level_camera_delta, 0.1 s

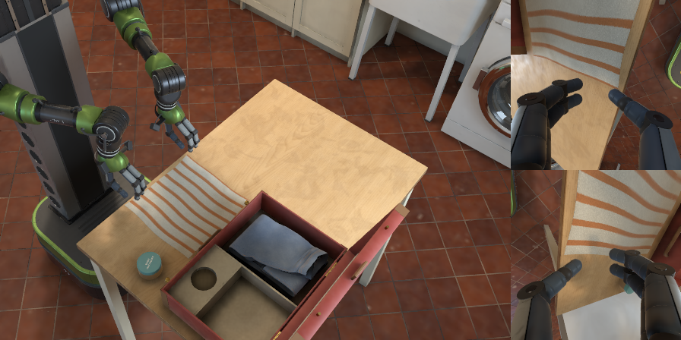R -294 1257 891, 38 87 -32, 84 -47 -28, 36, tips 0 -27 145, 12 26 146, -12 26 146. L -153 1258 1076, 39 86 -32, -71 51 49, 34, tips 0 26 146, 12 -26 146, -12 -25 146. Base. Camera 1323, 4 79 62, 100 -5 0

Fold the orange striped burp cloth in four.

R491511511508516494497t500503500i500498500m500498500 L486511499503503500501t500500501i500500501m500500501 B500500500
